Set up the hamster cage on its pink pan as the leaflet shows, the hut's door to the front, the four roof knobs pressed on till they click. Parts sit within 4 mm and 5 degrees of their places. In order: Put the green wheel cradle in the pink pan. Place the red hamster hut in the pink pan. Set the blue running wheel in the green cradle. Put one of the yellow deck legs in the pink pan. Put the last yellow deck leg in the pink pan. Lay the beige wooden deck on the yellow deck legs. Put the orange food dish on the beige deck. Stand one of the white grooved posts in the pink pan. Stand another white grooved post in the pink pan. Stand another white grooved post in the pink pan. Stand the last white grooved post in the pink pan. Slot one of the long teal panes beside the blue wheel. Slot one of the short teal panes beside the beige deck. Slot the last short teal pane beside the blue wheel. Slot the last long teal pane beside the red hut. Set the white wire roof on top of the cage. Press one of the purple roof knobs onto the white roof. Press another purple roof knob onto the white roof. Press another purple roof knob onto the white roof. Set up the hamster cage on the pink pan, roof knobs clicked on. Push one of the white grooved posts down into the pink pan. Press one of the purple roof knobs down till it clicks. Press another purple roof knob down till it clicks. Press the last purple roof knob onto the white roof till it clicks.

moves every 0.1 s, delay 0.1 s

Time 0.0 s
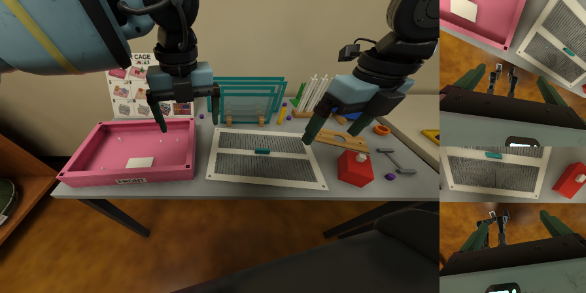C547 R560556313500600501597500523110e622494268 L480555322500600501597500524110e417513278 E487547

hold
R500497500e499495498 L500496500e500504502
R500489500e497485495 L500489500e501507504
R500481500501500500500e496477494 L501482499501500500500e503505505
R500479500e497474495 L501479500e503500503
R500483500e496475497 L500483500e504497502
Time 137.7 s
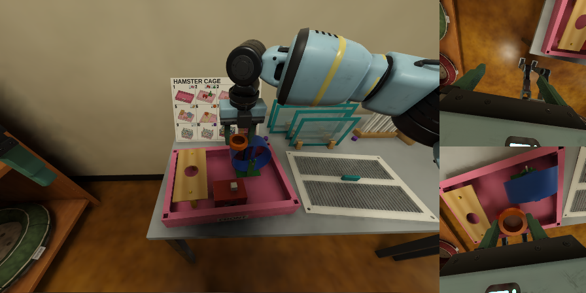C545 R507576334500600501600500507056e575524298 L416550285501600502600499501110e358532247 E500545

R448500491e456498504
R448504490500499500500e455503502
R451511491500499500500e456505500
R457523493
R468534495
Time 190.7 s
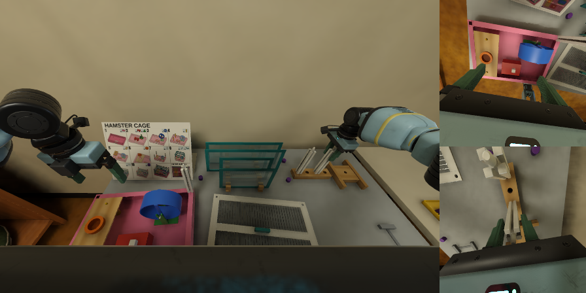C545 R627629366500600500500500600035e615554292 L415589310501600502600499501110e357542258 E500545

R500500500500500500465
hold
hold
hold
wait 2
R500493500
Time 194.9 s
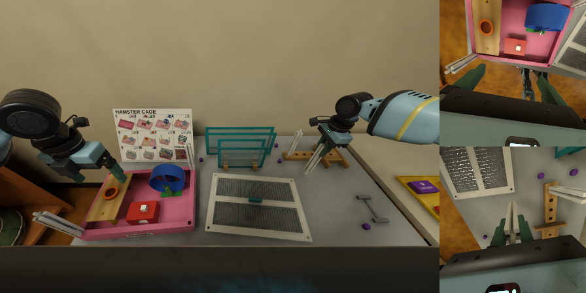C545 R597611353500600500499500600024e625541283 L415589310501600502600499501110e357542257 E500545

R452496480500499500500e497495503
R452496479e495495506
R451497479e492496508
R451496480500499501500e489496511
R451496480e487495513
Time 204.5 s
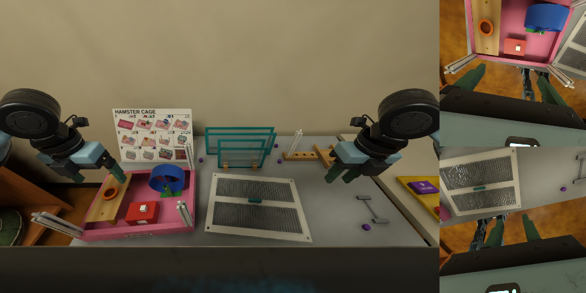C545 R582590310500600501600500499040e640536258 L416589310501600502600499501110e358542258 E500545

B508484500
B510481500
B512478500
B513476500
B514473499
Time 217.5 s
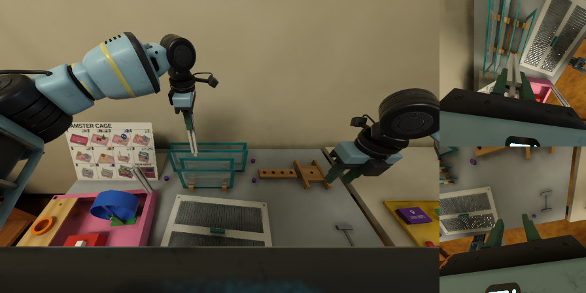C545 R581590310500600501600500499040e639536258 L467577356501600501503501400024e406534306 E500545

L447504505499499500500e466505486
L447503504e468504485
L448504503e470503483
L448503502
L447503500500499500500
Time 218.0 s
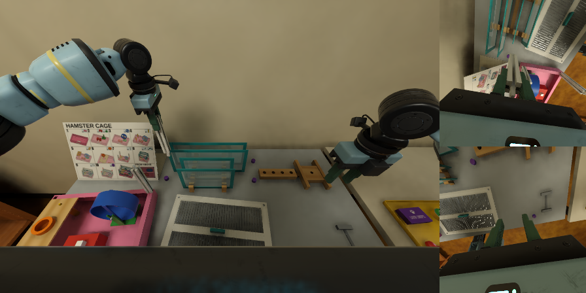C545 R581590310500600501600500499040e639536258 L438579358501600501504501400024e388537297 E500545

L447504498
L447504496
L448503494500499501500
L448503492e477500477
L449503490e478500476
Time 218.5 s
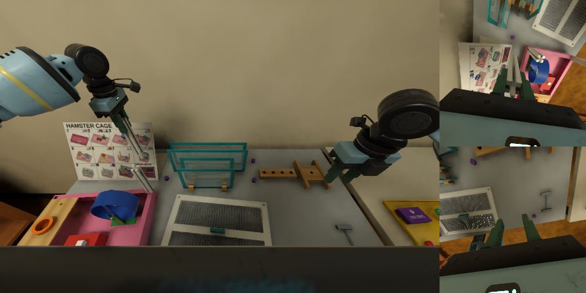C545 R582590310500600501600500499040e639536258 L409581356500600501506501400024e375539285 E500545

L449503488e479502476
L449504486500499500500e480503475
L450504485
L450503483
L451503482
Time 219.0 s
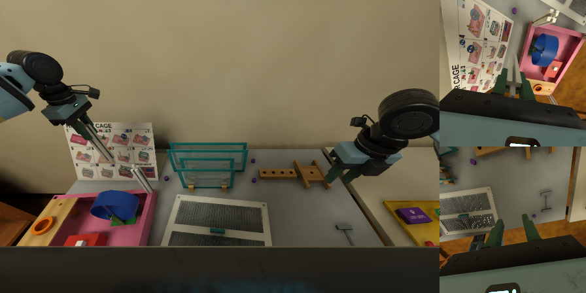C545 R582590310500600501600500499040e639536258 L381583348500600501507501400024e364541271 E500545

L451504481500499500500
L451504481
L451503481
L451503481
L451503482500499500500
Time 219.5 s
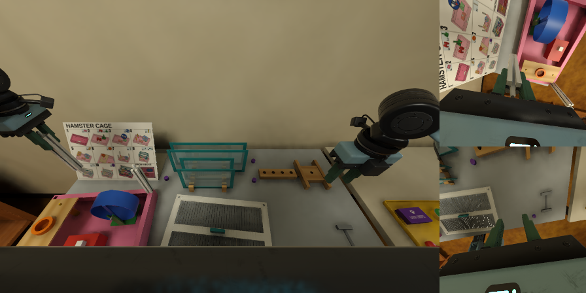C545 R582590310500600501600500499040e639536258 L353585338500600501507501400024e358543260 E500545

L451504482e496498488
L451509482
L454514483
L462527485500499501500
L471536489
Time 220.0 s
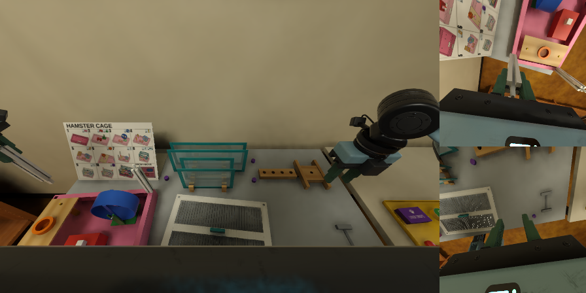C545 R581590310500600501600500499040e639536258 L327591328500600501509501400024e357544256 E500545

L482538493
L492532497
L498524500
L500516500
L500508500
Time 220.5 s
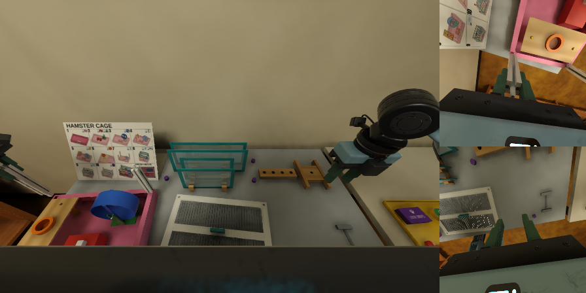C545 R581590310500600501600500499040e639536258 L320608325499600501509501400024e357548257 E500545

hold
hold
L501500500
L501502500
L501504500
L501505500
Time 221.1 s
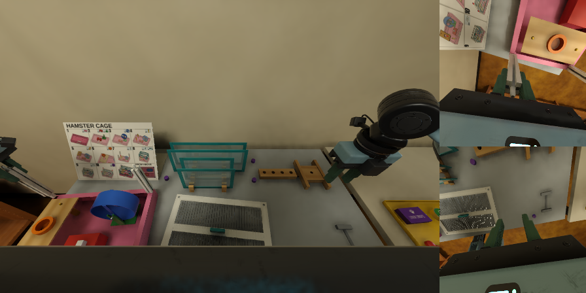C545 R581590310500600501600500499040e639536258 L320610325499600501509501400024e357549257 E500545

L500505500
L500505500
L500505500
L500505500
L500505500
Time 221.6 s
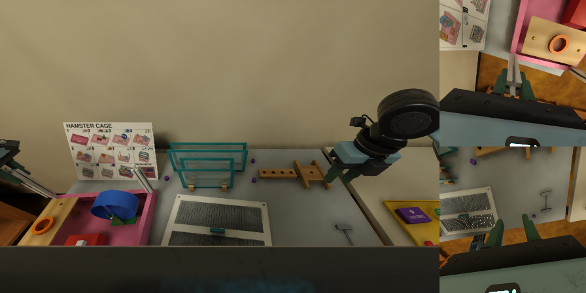C545 R581590310500600501600500499040e639536258 L320613326499600501509501400024e357550257 E500545

L500505500
L500505500
L500505500
L500505500
L500505500
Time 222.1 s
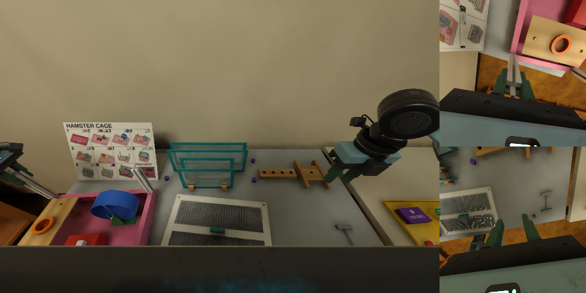C545 R581590310500600501600500499040e639536258 L320616326499600501509501400024e357551258 E500545

L500505500
L500505500
L500505500
L501503500
L500500500
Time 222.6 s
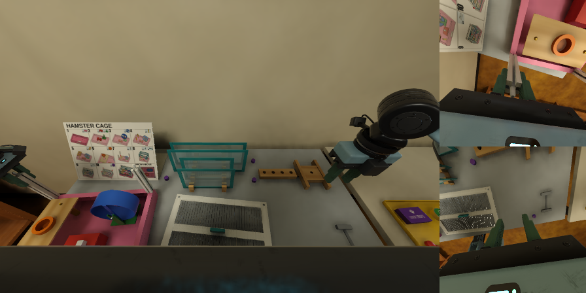C545 R581590310500600501600500499040e639536258 L320618326499600501509501400024e357551258 E500545

L500500500
hold
hold
hold
hold
L500500500500500500516
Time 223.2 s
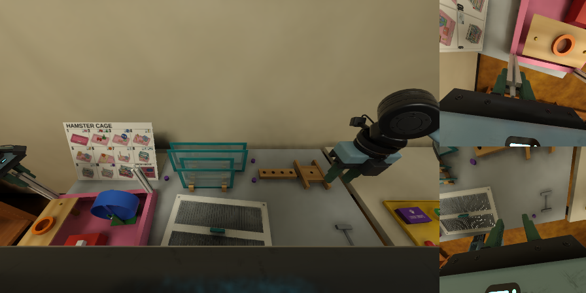C545 R581590310500600501600500499040e639536258 L320618326499600501509501400024e357551258 E500545

hold
hold
hold
hold
L501494500
L501485500
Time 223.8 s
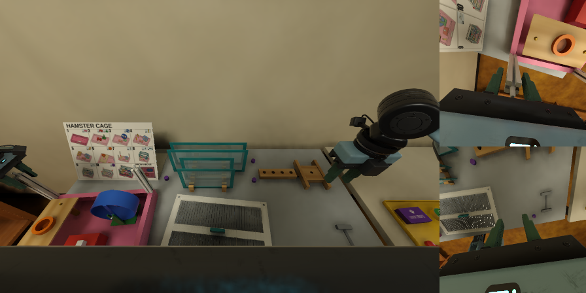C545 R581590310500600501600500499040e639536258 L320618325499600501509501400040e357551258 E500545

L500471500
L500458500500500500488
L510459503
L526470507
L540485511
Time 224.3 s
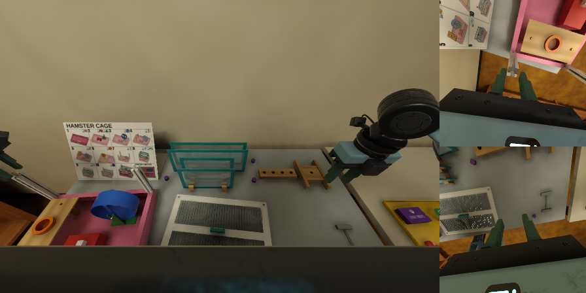C545 R582590310500600501600500499040e639536258 L324600327499600502509502400028e356547255 E500545

L548497513499501499500
L551505514
L553507515
L552506515500501500500e504499511
L552505514e505498513
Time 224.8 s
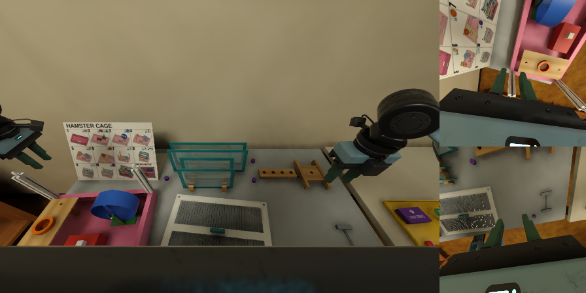C545 R581590310500600501600500499040e639536258 L350600334500600501508501400028e357547257 E500545

L552504514
L553506514499501499500
L551505515
L552505515500501500500
L552506515500501500500
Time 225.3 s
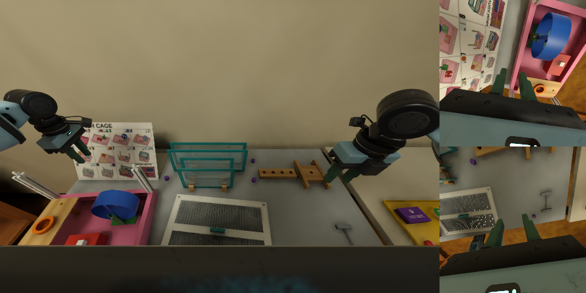C545 R581590310500600501600500499040e639536258 L379602343500600501507501400028e362549268 E500545

L552506515e516501527
L551505515500501500500e519500528
L551504515e521502529
L552504515500501500500e524503529
L551507514e527504530
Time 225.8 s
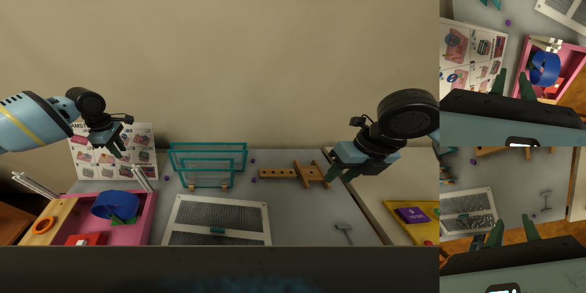C545 R581590310500600501600500499040e639536258 L408605351500600500505500400028e373550284 E500545

L551504515500501499500e529503528
L552505515e532504528
L552505515500501500500e535504527
L551505515e538503526
L551505515500501500500e540503524
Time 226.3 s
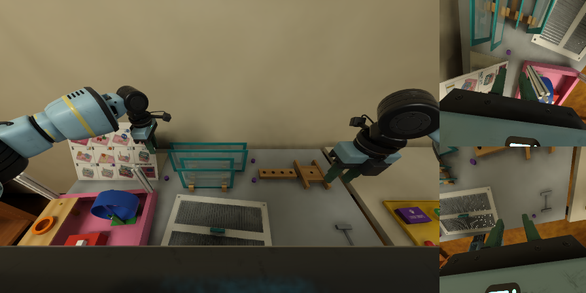C545 R581590310500600501600500499040e639536258 L437608359500600499503499400028e392552299 E500545

L552505515e543503522
L552505515e545503520
L552505515500501500500e548502517
L552506515e552503514
L552504516501501500500e556502510
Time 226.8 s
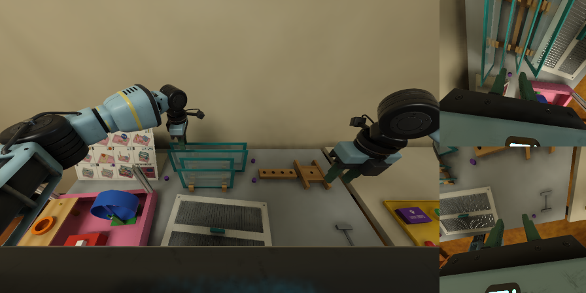C545 R581590310500600501600500499040e639536258 L465611367500600498502498400028e418553310 E500545

L546509513e552504506
L535516510e544507501
L521520506
L508516503
L501512501
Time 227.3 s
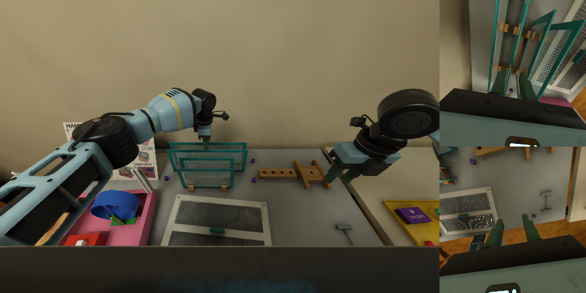C545 R581590310500600501600500499040e639536258 L484618372500600499501499400028e439557311 E500545

L499505500500500499500
hold
hold
hold
hold
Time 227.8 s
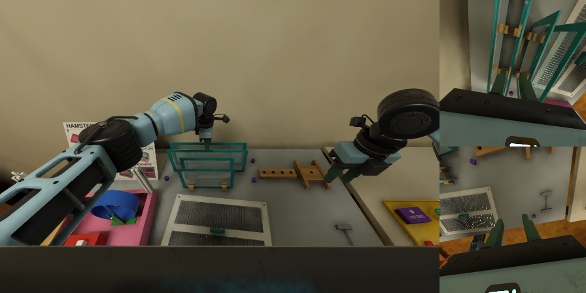C545 R581590310500600501600500499040e639536258 L484620373501600499501499400028e438558311 E500545

hold
L499500500
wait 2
L500502500
L500508500500501500500
L501515500
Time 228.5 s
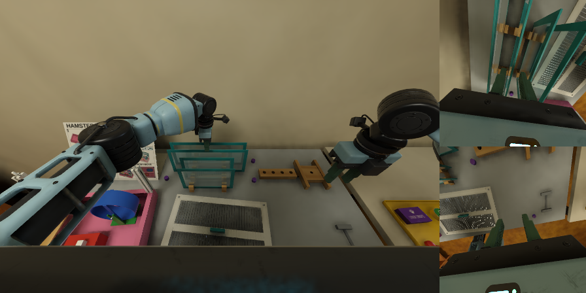C545 R581590310500600501600500499040e639536258 L484622373501600499501499400028e439558311 E500545

L501521500
L500524500
L500520500
L500513500
L500506500
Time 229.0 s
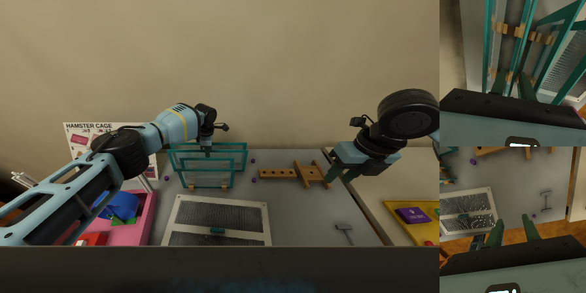C545 R581590310500600501600500499040e639536258 L484632372501600499500499400028e442564310 E500545

hold
hold
L500500500501500500472
hold
hold
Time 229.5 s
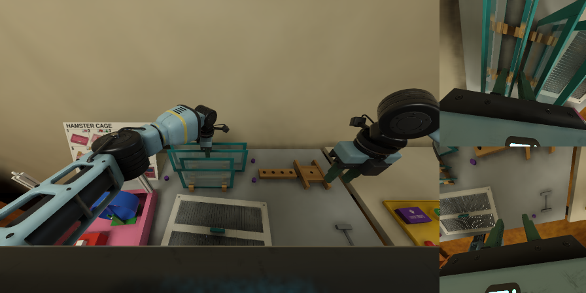C545 R581590310500600501600500499040e639536258 L484632373501600499500499400009e441564310 E500545

hold
L500500501500500500500
hold
hold
hold
L500491501
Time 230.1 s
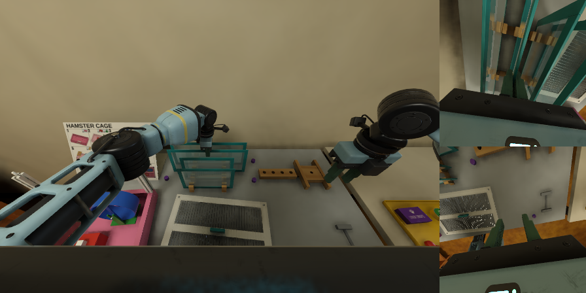C545 R581590310500600501600500499040e639536258 L484632372501600499501499400004e442564310 E500545

L499479501
L499464501
L499454500e488474505
L497448499
L492448497
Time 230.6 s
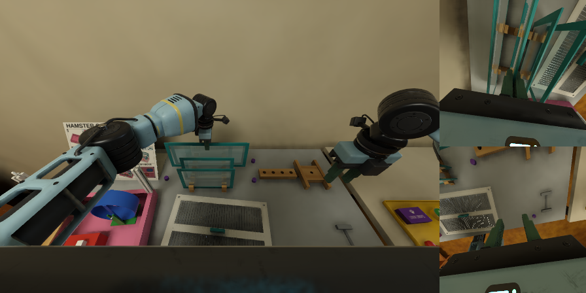C545 R581590310500600501600500499040e639536258 L484615373501600499500499400004e436554312 E500545

L487450495
L482451493500499500500
L475454490e470476497
L468459488e465478495
L462465486e460483492
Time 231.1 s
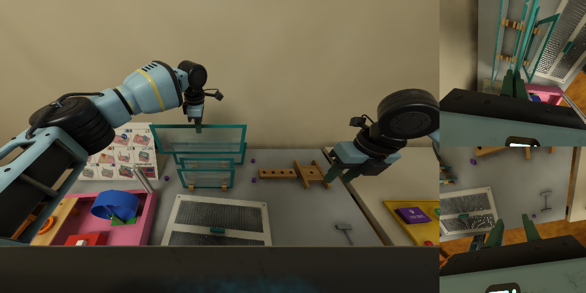C545 R581590310500600501600500499040e639536258 L474589369501600500501500400004e420541310 E500545

L458472484499499501500e458489489
L455477483e457492486
L453482482500499500500e456494482
L452487482e456496479
L451488482500499500500
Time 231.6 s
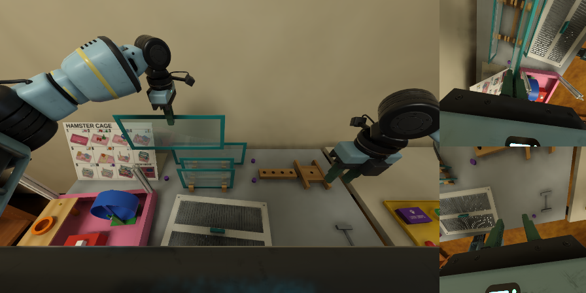C545 R581590310500600501600500499040e639536258 L450576359500600500503500400004e396537302 E500545

L451491481500498500500
L452489482
L451489481
L451489481499499500500
L451489482500498500500e471497470
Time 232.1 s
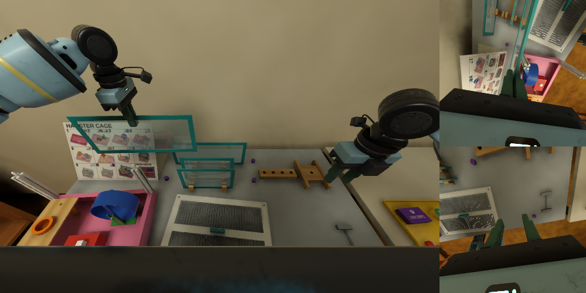C545 R581590310500600501600500499040e639536258 L423570349501600501504501400004e377537287 E500545

L452490482e474496470
L452489482
L452489482500499500500
L452490482
L451489481500499500500
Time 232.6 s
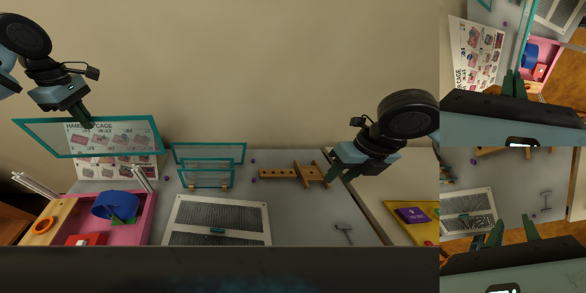C545 R582590310500600501600500499040e639536258 L396565339501600502507501400004e364537271 E500545

L451489482500498500500
L454491483
L465501487
L477512491
L488516496500499501500
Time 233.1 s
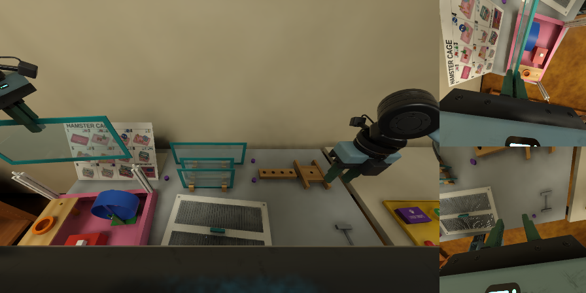C545 R582590310500600501600500499040e639536258 L373562330501600502508502400004e358539259 E500545

L496513499
L500507500
L501502500
hold
hold
hold
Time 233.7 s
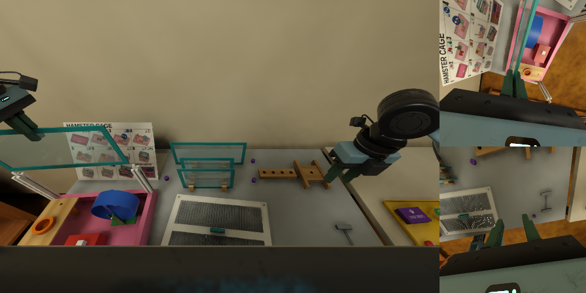C545 R582590310500600501600500499040e639536258 L371567330500600502509502400004e357540258 E500545

hold
L501502500
L501504500501500499500
L500505500
L500505500
L500505500
L500505500
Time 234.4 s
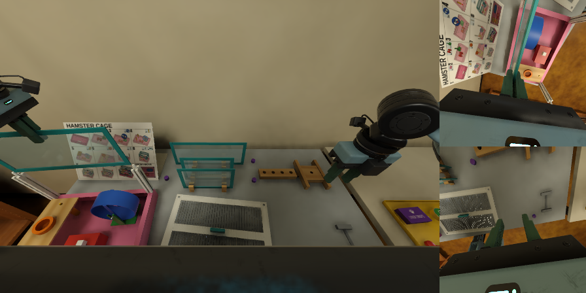C545 R582590310500600501600500499040e639536258 L371570330501600502509502400004e357541257 E500545

L500505500
L500505500
L500505499
L500505499
L500505500
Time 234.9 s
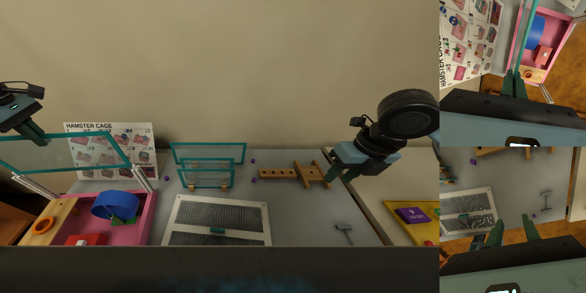C545 R581590310500600501600500499040e639536258 L371573330501600503509502400004e357542256 E500545

L500505500
L500505500
L500505500
hold
hold
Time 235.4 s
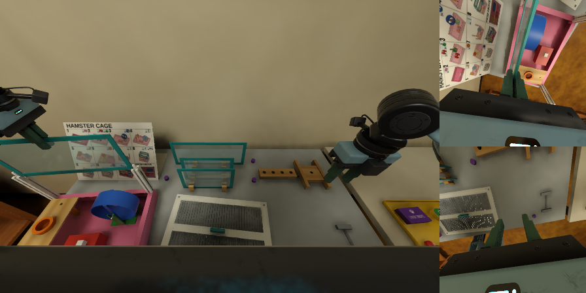C545 R581590310500600501600500499040e639536258 L371576330501600503509502400004e356542255 E500545

hold
L500508500
L500518500e499500497
L500527500
L500531500500500500500
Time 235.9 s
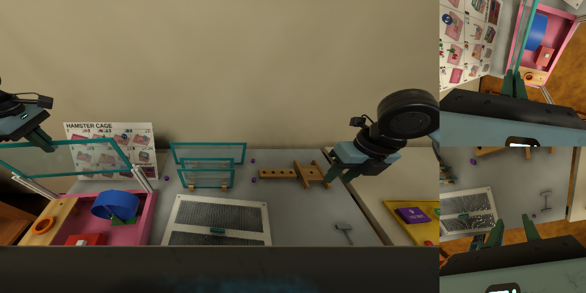C545 R582590310500600501600500499040e639536258 L371582330500600503509503400004e356543254 E500545

L500535499
L500533500
L500533500
L501534499
L500534499
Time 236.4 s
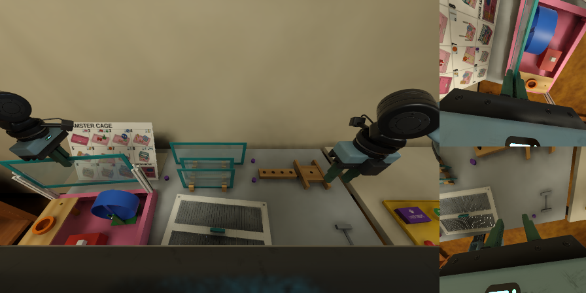C545 R581590310500600501600500499040e639536258 L371601330500600502509502400004e356547253 E500545

L500532500
L500526500
L500519500
L500512500
L500508500
